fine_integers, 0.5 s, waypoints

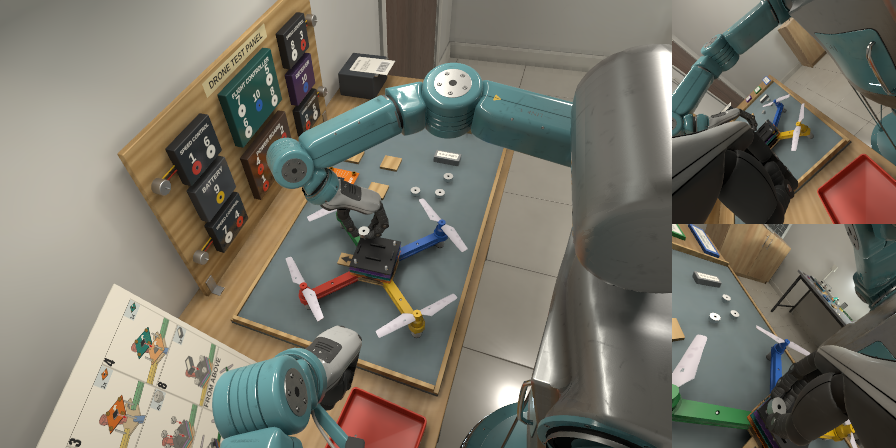R 522 -110 106, -1 0 -100, -90 -44 1, 14, tips 13 32 124, 24 61 125, 6 60 126. L 396 194 182, 0 0 -100, -8 100 0, 0, tips 21 -44 80, 17 -47 124, 6 -43 74. Base. Camera 234 378 778, 38 -54 -75, -88 -47 -11
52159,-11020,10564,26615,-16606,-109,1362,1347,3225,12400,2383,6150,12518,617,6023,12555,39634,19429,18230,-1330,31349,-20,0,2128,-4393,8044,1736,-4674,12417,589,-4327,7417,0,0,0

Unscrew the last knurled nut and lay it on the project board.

52166,-11041,11547,26634,-16615,-14,39,1286,3848,12201,2285,5663,12419,615,5709,12446,39624,19430,18239,-1310,31336,-44,0,2191,-4359,7983,1671,-4797,12494,587,-4327,7407,-2,0,-1
